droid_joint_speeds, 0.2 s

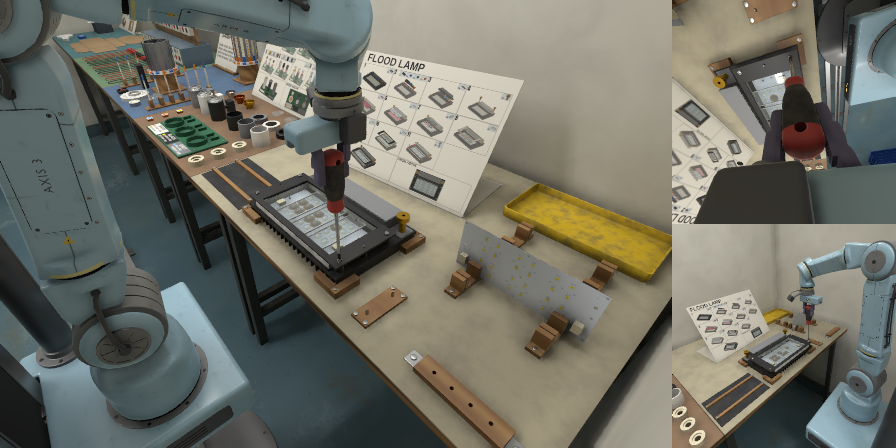R joints 9 0 -6 107 -26 87 53, 406 -94 224, 0 0 -100, -100 6 0, 31. Torso joints 336. Base. Camera 99 -479 499, 48 63 -61, 78 -63 -3

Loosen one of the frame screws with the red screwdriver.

[-0.03, -0.07, 0.00, 0.08, 0.02, -0.02, -1.88, 0.65, 0.000, 0.000, 0.000, 0.00]
